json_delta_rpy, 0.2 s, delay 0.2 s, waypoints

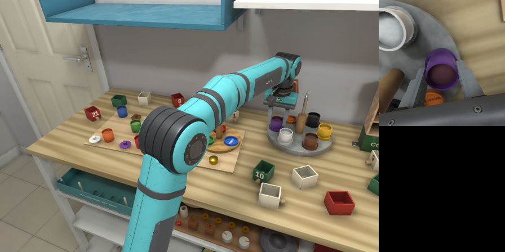R 721 -484 59, 0 0 -100, 39 92 0, 44. Camera -154 -244 641, 82 10 -57, 8 -100 -6

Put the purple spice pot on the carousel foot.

{"arm": {"position": {"x": -0.4, "y": 0.4, "z": -0.1}, "rotation": {"roll": -0.1, "pitch": -0.3, "yaw": -0.4}, "grip": 0.49}}
